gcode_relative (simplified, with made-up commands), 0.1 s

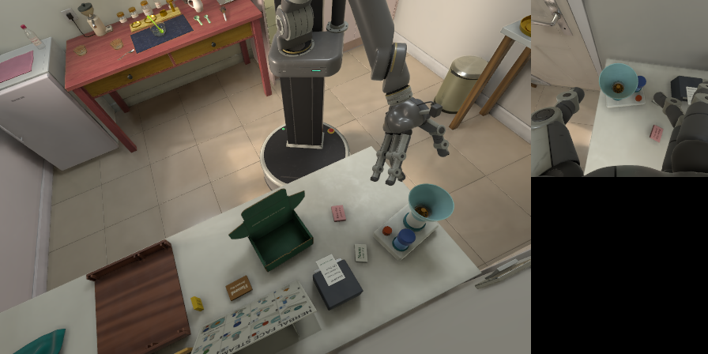R 607 413 301, 55 44 -71, 62 -78 0, 120, tips 0 -73 176, 30 123 158, 0 70 178, -30 125 157. Base. Camera 1082 171 951, -50 -23 -84, -19 97 -15

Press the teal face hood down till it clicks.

M2
